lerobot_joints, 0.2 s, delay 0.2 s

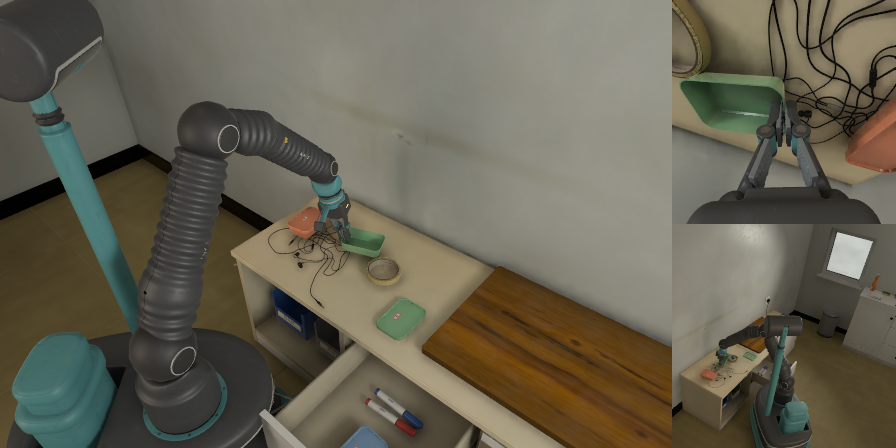R joints -53 26 107 -13 38 -5, 425 434 448, 21 6 -98, -90 39 -17, 1. Torso joints 89. Camera 399 -596 1282, 0 79 -61, 100 -4 -4
{"j1.pos": -53.1, "j2.pos": 25.7, "j3.pos": 107.0, "j4.pos": -12.8, "j5.pos": 37.8, "j6.pos": -4.8, "grip.pos": 1, "t1.pos": 89.0}

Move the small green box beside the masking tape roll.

{"j1.pos": -53.0, "j2.pos": 27.2, "j3.pos": 107.5, "j4.pos": -13.2, "j5.pos": 35.8, "j6.pos": -4.7, "grip.pos": 18, "t1.pos": 89.0}
